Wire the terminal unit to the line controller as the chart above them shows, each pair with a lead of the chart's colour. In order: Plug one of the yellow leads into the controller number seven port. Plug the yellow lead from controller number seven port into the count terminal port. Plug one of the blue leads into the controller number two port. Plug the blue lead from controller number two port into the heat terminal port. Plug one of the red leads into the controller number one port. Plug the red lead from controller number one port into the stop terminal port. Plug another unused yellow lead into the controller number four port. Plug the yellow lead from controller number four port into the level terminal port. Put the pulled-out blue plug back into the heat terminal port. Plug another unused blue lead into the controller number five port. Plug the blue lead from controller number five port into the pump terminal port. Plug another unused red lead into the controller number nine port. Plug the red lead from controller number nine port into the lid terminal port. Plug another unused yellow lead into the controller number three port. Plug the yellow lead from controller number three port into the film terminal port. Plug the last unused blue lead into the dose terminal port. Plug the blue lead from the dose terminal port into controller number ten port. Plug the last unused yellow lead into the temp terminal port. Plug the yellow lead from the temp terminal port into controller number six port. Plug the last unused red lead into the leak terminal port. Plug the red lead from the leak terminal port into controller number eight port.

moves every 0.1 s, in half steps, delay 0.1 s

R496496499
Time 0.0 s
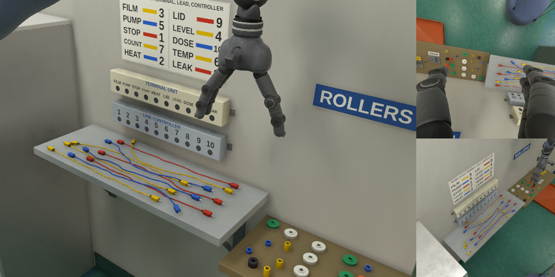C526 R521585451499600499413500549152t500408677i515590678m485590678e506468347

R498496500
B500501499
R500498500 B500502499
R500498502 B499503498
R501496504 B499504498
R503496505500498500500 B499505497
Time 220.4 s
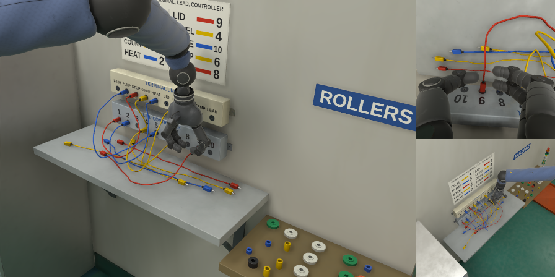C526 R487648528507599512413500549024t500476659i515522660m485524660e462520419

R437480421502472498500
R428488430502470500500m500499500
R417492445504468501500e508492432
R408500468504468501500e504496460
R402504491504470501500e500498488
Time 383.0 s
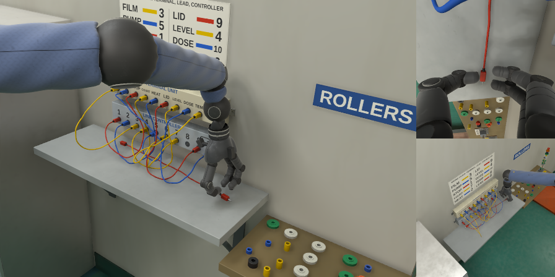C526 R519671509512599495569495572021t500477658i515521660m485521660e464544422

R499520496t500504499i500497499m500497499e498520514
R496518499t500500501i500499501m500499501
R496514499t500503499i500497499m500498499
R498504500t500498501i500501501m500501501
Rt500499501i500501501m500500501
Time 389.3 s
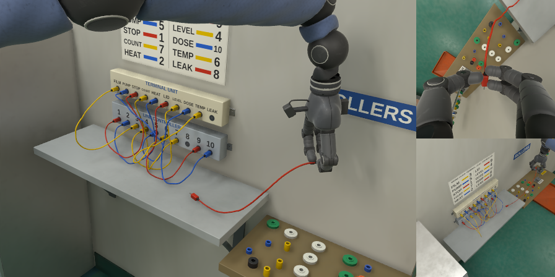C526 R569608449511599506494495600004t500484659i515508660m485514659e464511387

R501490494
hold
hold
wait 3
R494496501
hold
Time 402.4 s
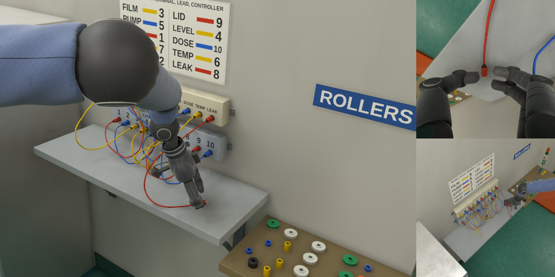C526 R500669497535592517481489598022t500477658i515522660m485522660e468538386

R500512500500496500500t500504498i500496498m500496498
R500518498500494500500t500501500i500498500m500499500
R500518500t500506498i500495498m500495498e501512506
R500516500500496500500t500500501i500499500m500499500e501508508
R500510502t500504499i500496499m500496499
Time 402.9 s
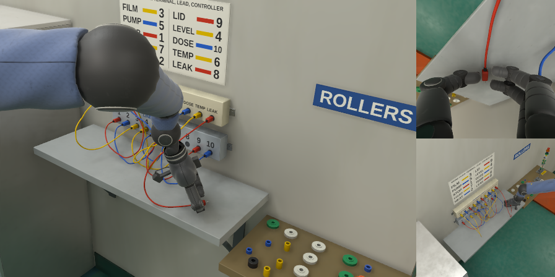C526 R500673497534592518477489597015t500481657i515518659m485518659e468540386

R498504500500498500500t500498502i500501502m500501502
hold
Ri500503502m500502501
hold
Rt500505500i500498502m500496500
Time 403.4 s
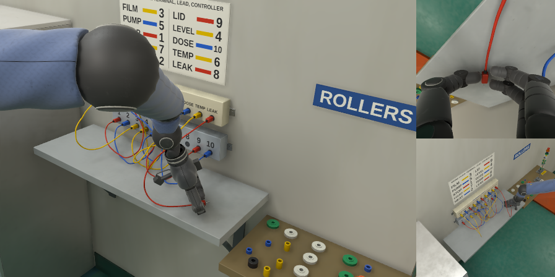C526 R501674497534592518476489597016t500480659i515518659m485519660e468540386

R494500499t500506500i500497501m500495500
Ri500496501m500495500
R494500497t500504500i500496501m500495500
Rt500499500i500496501m500495500
Ri500496501m500500499
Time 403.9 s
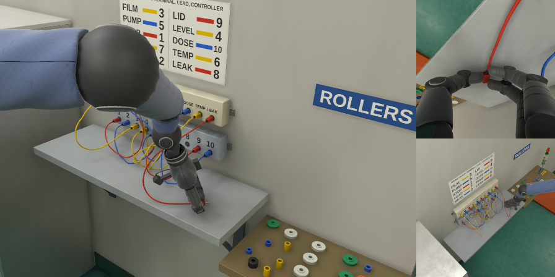C526 R500674497534592519476489597007t500485660i515514660m485514661e468540386

Ri500495500m500501499
hold
Ri500501500m500499500
Rt500506497i500498499m500495498
Rt500510494i500494497m500492496
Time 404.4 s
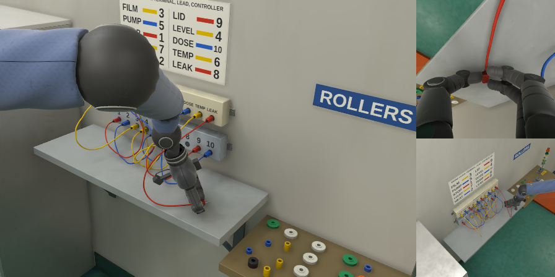C526 R500674497534592518476489597006t500484659i515511659m485513660e468540386

Rt500514492i500490496m500489495
hold
Rm500489494
Ri500490496
Rt500514492m500488494
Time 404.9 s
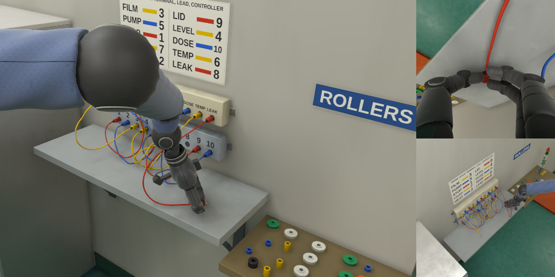C526 R500674497534592518476489597005t500485659i515511659m485513660e468540386

hold
hold
hold
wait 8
R498488498500498500500
R499476494498496500500
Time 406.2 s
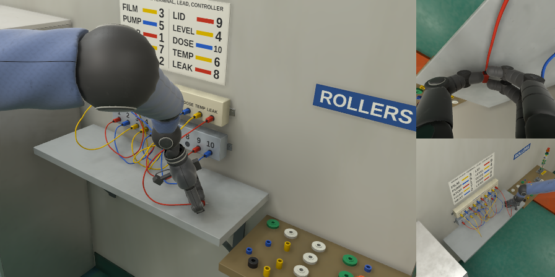C526 R500674497534592518476489596004t500485659i515511659m485513661e468540385

R502462490498492498500t500513492m500489494
R500448484498488498500t500511493i500492496m500491495
R500434474496484499500e496468459
R497422467494478499500e495460457
R496410461492470499500t500512493i500491496m500489495e491458440
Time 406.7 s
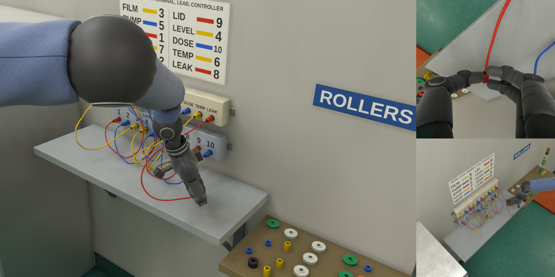C526 R501661492532592520465492593005t500485659i515511660m485513661e467532376

R489406454490466498500t500513492i500490495m500488494e488458433
R478406456490464498500t500514491i500489494m500487493
R465410464490464498500t500515491
R445418475488464496500
R429428489488464496500e489466478
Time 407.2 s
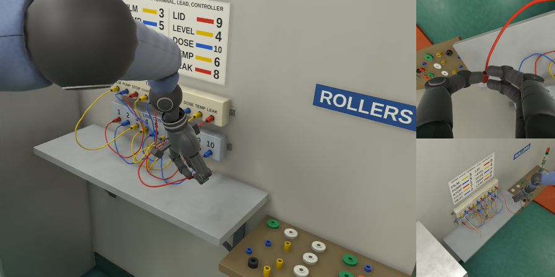C526 R495638482527593523437500578004t500485660i515510660m485513661e464522359

R414448507490468496500e494468501
R405468524492474497500e499474522
R404494542494480499500e505484547
R411518553496486499500e509498570
R424542559498490500500e512510581
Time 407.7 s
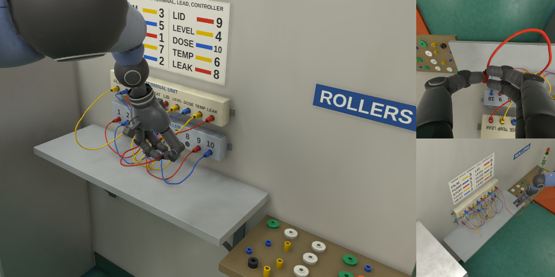C526 R470630489525594523419507559004t500485660i515510660m485513661e464515368

R440558560498494500500e511518583
R461564555500496500500t500513492i500490495m500488494e509524574
R477562547t500515490i500489494m500487493
R485550534500498500500
R488536524
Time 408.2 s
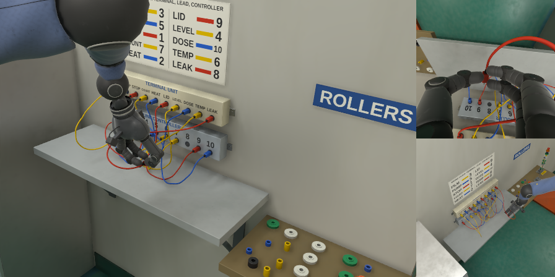C526 R461646501524594523417508556004t500485660i515511660m485513661e466520388

R492518513t500513492i500490495m500488494
Rt500511493i500492496m500490495
hold
hold
hold
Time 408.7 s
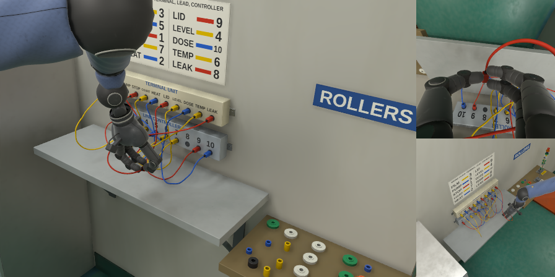C526 R460650504524594523417508555004t500485660i515511660m485513661e466522390

hold
hold
hold
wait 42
R505500517500496500500
R517502535500492500500
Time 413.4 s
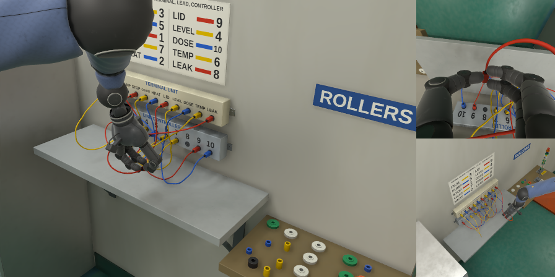C526 R461650505524594523416508554004t500485660i515511660m485513661e466522391

R527504551500490498500e499506532
R533506562500490498500e500510542
R536504568500492498500t500512493i500491496e499514548
R538502567t500513492i500490495m500489494e496510552
R540498567t500514491i500489494m500488493e494510552
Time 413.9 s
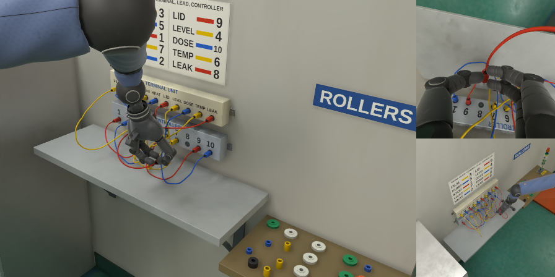C526 R472652523523594524413508548004t500485660i515511660m485513661e465524403

R540496567t500515491m500487493e494512554
R537498564e492512553
R533500562t500514491m500488493e490510553
R525502550t500513492i500490495
R516500539t500511493i500492496m500490495
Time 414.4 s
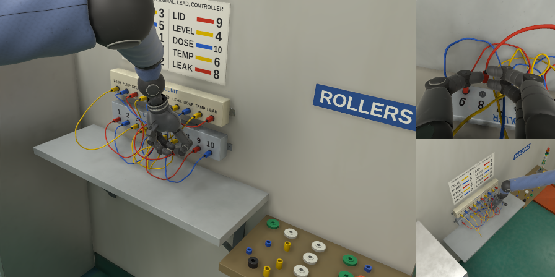C526 R481653538523594524413508548004t500485660i515511660m485513661e463525418

R507498521
hold
R496496499502500500500
hold
hold
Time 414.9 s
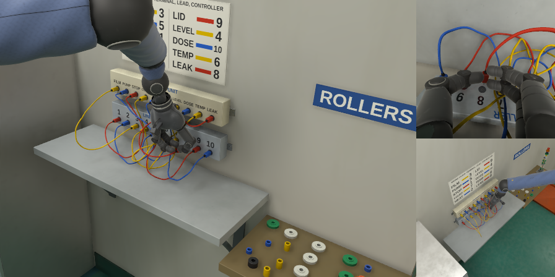C526 R482653541523594526413508548004t500485660i515511660m485513662e462526419

hold
hold
hold
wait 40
R500496502
R503494505502500498500
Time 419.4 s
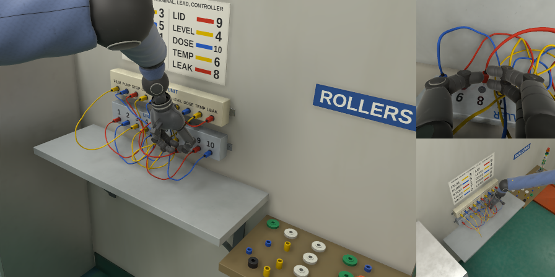C526 R482653541523594526413508548004t500485660i515511660m485513662e462526420

R505492507
R505490507502500498500t500512493i500491495m500490494
R505490507502500498500t500513492i500490495m500489494
R505494507t500514491i500489494m500487493
R505498509t500515490m500487492
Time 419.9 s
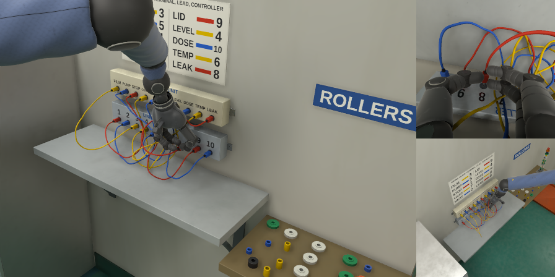C526 R484652543524593528413508548004t500485660i515511660m485513662e463526419

R505500509
R505500509
R506498511500502498500
R506498513503502496500
R506498513505502497500
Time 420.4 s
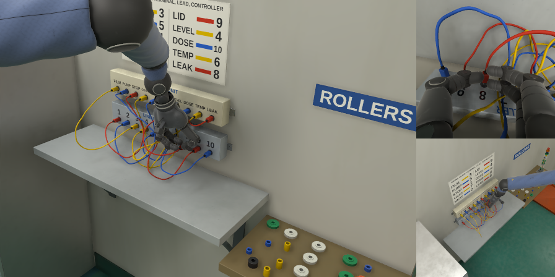C526 R485652544526592531413509548004t500485660i515511660m485513661e463527419

R508496513507502495500
R510496516
R513496520502502498500
R514496524
R498496502
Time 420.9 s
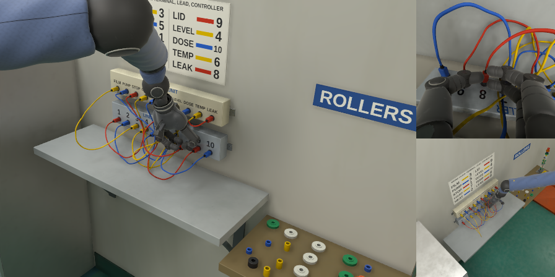C526 R485652545527590533413509548004t500485659i515511660m485514661e463529418

R498496500
hold
hold
hold
hold
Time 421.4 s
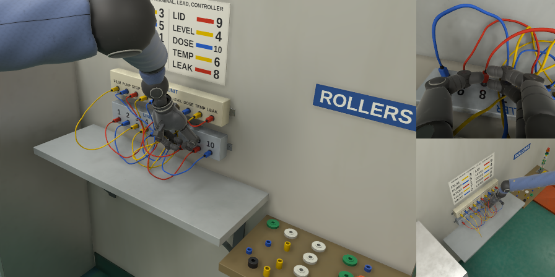C526 R485652544528590534413509549004t500485660i515511660m485514661e464529416

R499496504
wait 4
R496496499
R496498497
R496500497491500505500
R498502500487500508500t500511493i500491495m500489495
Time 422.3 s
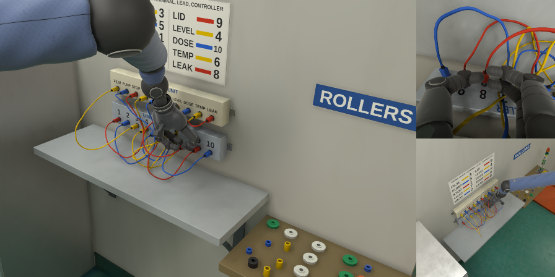C526 R485652544528590533413509549004t500485660i515511660m485514661e463528417

R499500506t500512493
R503500507t500513492i500490495m500488494
R505500509500500500500t500514491i500489494m500487493
R506500511502500498500t500515491i500488494
R508498513505502495500
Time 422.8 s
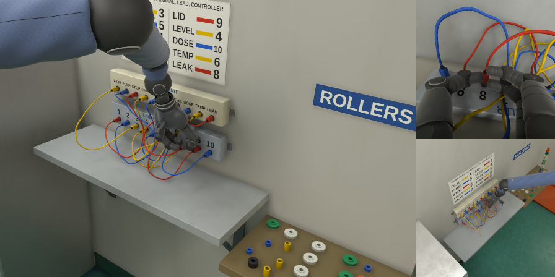C526 R485652544525592530413508548004t500485660i515511660m485514661e463529418

R510498516505502495500
R513498520503502496500
R516496525
R498498502500500498500
hold
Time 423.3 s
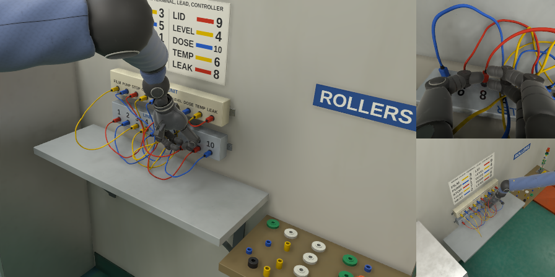C526 R485652544527590533413509548004t500485660i515511660m485514661e464530416

hold
R497496504500502500500
hold
hold
hold
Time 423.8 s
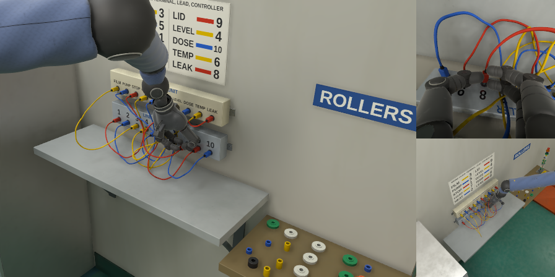C526 R485653544528590533413509548004t500485660i515510661m485513661e464530416

hold
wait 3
R496498499
R494500497498500502500
R496502499491500505500
R497502504489500506500
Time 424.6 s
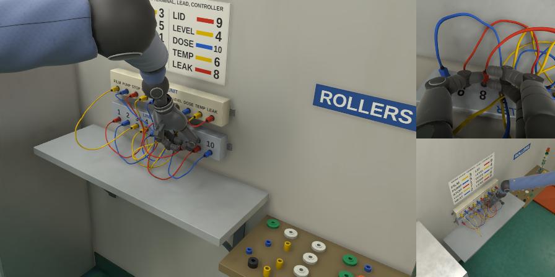C526 R485653544526592531413508548004t500485660i515510661m485513661e464529417

R499502506491502505500
R503502509496502501500
R504502511500500498500
R508500513503500496500
R508498513505502495500
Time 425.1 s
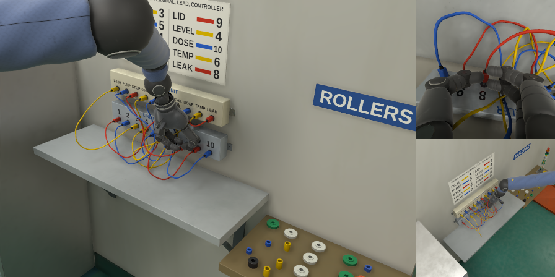C526 R485653545526591531413508548004t500485660i515510661m485513661e463530419

R508498513505502495500
R508498513
R510498516
R511498520
R515498523
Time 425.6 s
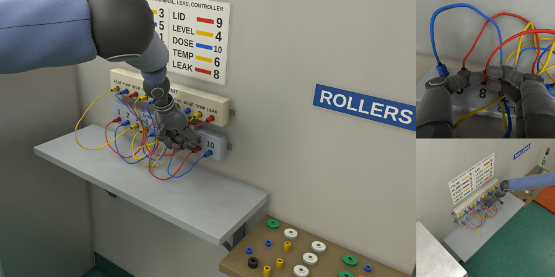C526 R486653547528590534413509549004t500485660i515511660m485513661e463531418

R517498523e493502529
R498498500500500500500e502506498
Re500506498
hold
hold
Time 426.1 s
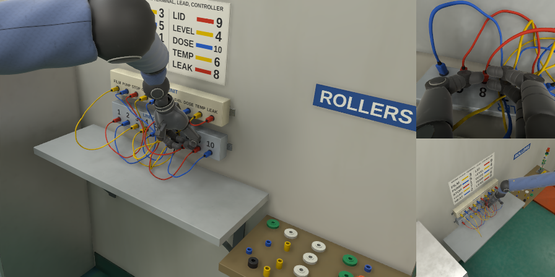C526 R486652547529589535413509549004t500485660i515511660m485513662e464531417

R499500504
hold
R500500502496500501500t500514491i500489495
R500498502498500502500t500508494i500495497m500493495
R498498502500500500500t500497498i500505499m500503497
R498496502500500500500t500491500i500510500m500508498
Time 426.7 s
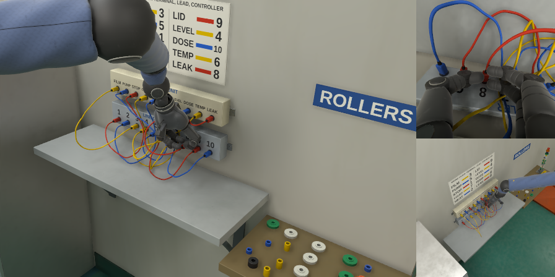C526 R486653547529589535413509549005t500485659i515512659m485514661e464531417

Rt500491500i500511501m500509499
Rt500494500i500511502m500508501
Rt500498500i500509502m500506501
R494494499t500499500i500509502
R491490495i500509502
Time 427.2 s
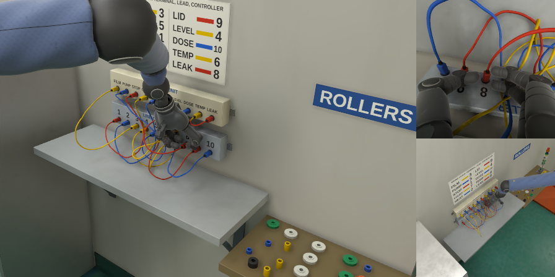C526 R487652547530589535413510549022t500477659i515519659m485522660e464531416

R484478483i500508502
R483468465m500501501
R493464440t500501500i500502501e509484443
R506468420i500496500m500498500e510484423
R520472412i500499500m500499500e509490414
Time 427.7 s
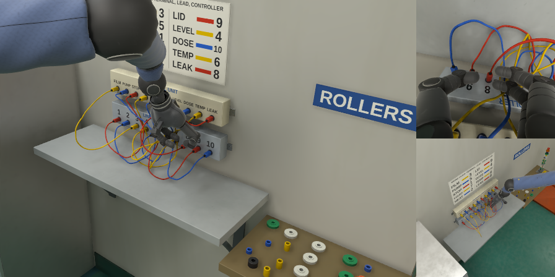C526 R485646535529589535413509549026t500477659i515526661m485524660e466527403

R526478413t500503498i500497498m500497498e508496412
R529480415t500499500i500498500m500499500e505498414
R529482417t500500499i500498499m500498499e503500417
R526482421t500503499i500496499m500496499e500504421
R520484434t500507497i500494497m500494498e498502433
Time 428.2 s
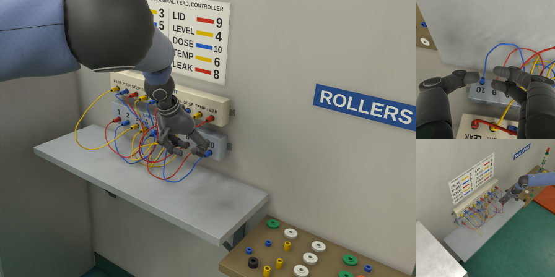C526 R493641512529589535413509549021t500478657i515522660m485521659e467525380

R510490463t500499501i500499501m500500501
hold
hold
hold
Ri500501500m500501500
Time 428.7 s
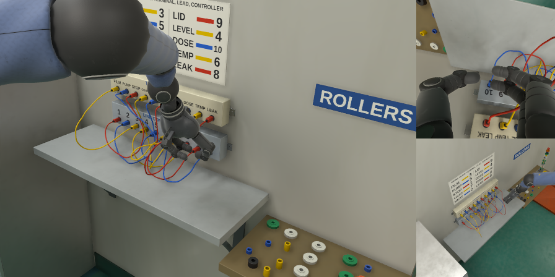C526 R495640507529589535413509549021t500478658i515521660m485521660e466525375

hold
hold
R496484487502496500500
R495468469504488503500
R492444448506480503500
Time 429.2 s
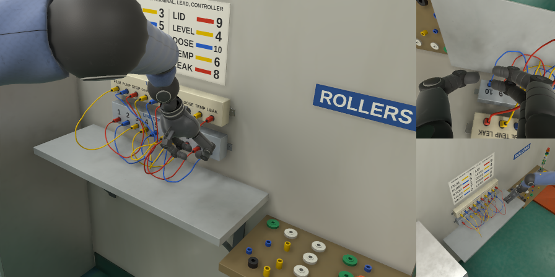C526 R495636503526589538410507544021t500477658i515522660m485521660e466525369

R488428435507472505500
R477418442509468505500e477498389
R464416456512466504500e475498401
R456416473512464502500e476500417
R453418479512464502500
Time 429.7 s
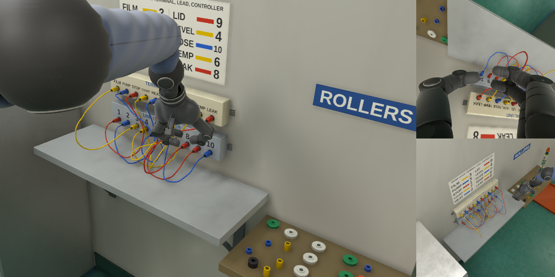C526 R488617491511585551402502519022t500477658i515522660m485521660e460524342

R458430483510468502500
R466444487508474503500
R479466493506484503500
R490486498
hold
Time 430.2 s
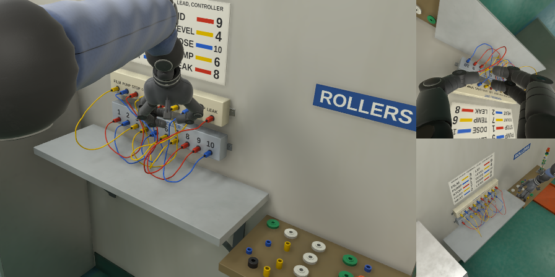C526 R481605488500582557400500500022t500477658i515522660m485521660e457525333

R496496501
hold
hold
hold
hold
R496496501
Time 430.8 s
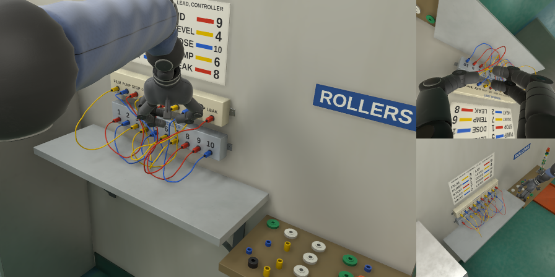C526 R481605488500582557400500500022t500477658i515522660m485521660e457525333

hold
hold
hold
hold
hold
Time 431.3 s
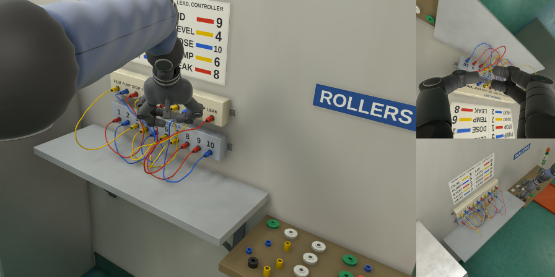C526 R480605489500582557400500500022t500477658i515522660m485521660e457525333

hold
hold
hold
hold
hold
